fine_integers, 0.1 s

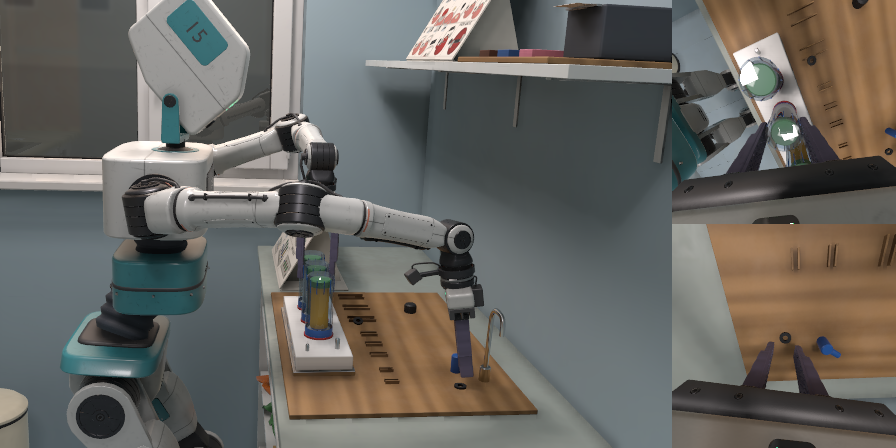R 659 -322 56, 17 -3 -99, 18 98 0, 36. L 383 -66 162, 0 0 -100, 98 -21 0, 58. Base. Camera 252 -1618 619, 11 97 -22, 99 -10 5
65899,-32247,5554,2736,29573,-245,3594,38256,-6564,16222,-24399,-19756,3,5750,0,0,0

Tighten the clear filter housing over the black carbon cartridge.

65923,-32302,5497,2737,29579,-231,3594,38355,-6882,16141,-28282,-13705,40,5175,4,4,1
